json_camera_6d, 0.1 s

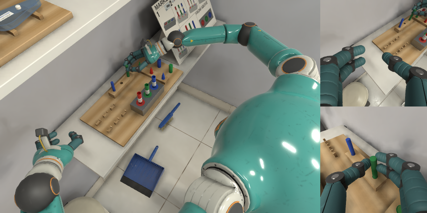R -138 -172 975, -87 46 18, -30 -78 55, 7, tips 0 -13 146, 12 11 147, -12 12 147. L -276 87 638, -20 -32 93, 97 -20 14, 29, tips 0 24 145, 12 -23 146, -12 -22 146. Base. Camera 790, -2 -57 -82
{"right": {"position": [-0.138, -0.172, 0.975], "rotation": [-0.393, -0.421, -0.818, -0.295, -0.785, 0.545], "gripper": 0.007, "thumb": [0.000, -0.013, 0.146], "index": [0.012, 0.011, 0.147], "middle": [-0.012, 0.012, 0.147]}, "left": {"position": [-0.276, 0.087, 0.638], "rotation": [-0.141, -0.927, -0.348, 0.970, -0.200, 0.140], "gripper": 0.029, "thumb": [0.000, 0.024, 0.145], "index": [0.012, -0.023, 0.146], "middle": [-0.012, -0.022, 0.146]}, "base": [0.000, 0.000, 0.000]}

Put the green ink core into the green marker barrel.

{"right": {"position": [-0.136, -0.183, 0.953], "rotation": [-0.392, -0.420, -0.818, -0.295, -0.785, 0.544], "gripper": 0.000, "thumb": [0.000, -0.007, 0.143], "index": [0.012, 0.006, 0.145], "middle": [-0.012, 0.008, 0.145]}, "left": {"position": [-0.276, 0.087, 0.638], "rotation": [-0.141, -0.927, -0.348, 0.970, -0.200, 0.140], "gripper": 0.029, "thumb": [0.000, 0.024, 0.145], "index": [0.012, -0.023, 0.146], "middle": [-0.012, -0.022, 0.146]}, "base": [0.000, 0.000, 0.000]}
